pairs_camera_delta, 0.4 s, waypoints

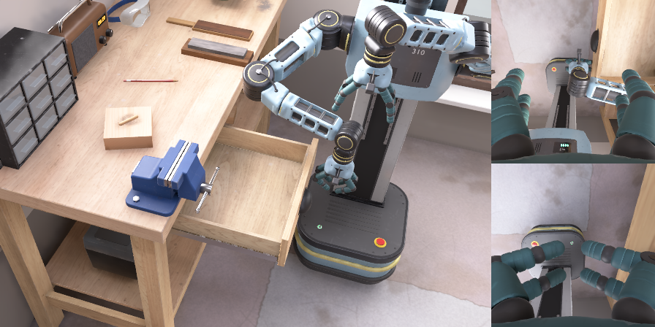R 266 77 1617, -10 70 71, -95 -27 14, 16, tips 19 -16 109, 19 16 109, -19 16 109, -19 -16 109. L 284 -134 1266, -4 71 71, -96 -23 17, 112, tips 19 66 131, 19 -66 131, -19 -66 131, -19 66 131. Camera 1911, 5 -71 -71

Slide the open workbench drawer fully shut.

R: position x=-81 y=-9 z=+25 rotation rx=+3.7 ry=-8.0 rz=+7.9 grip=-1 thumb thumb_x=+0 thumb_y=-1 thumb_z=+0 index index_x=+0 index_y=-1 index_z=+0 middle middle_x=+0 middle_y=+0 middle_z=+1 ring ring_x=+0 ring_y=+0 ring_z=+0 | L: position x=+2 y=+0 z=+0
